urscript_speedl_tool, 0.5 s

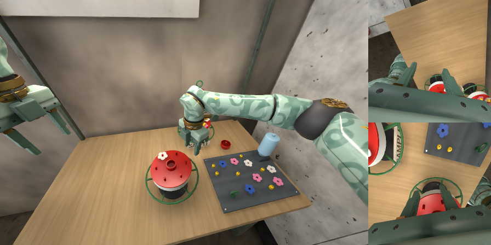R 31 383 327, -1 100 1, 61 1 -79, 48. L -339 225 219, 0 100 1, 31 -1 95, 60. Base. Head 0 38. Camera 542, 0 61 79, 100 0 0

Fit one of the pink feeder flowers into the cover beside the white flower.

speedl(in_tool([0.207, 0.104, 0.079, 0.01, -0.01, 0.33]), a=5) # right
rq_move(145) # right
speedl(in_tool([0.000, 0.000, 0.000, 0.00, 0.00, 0.00]), a=5) # left
rq_move(117) # left
set_base([0.000, 0.000, 0.000])
set_head([0.00, 0.00])
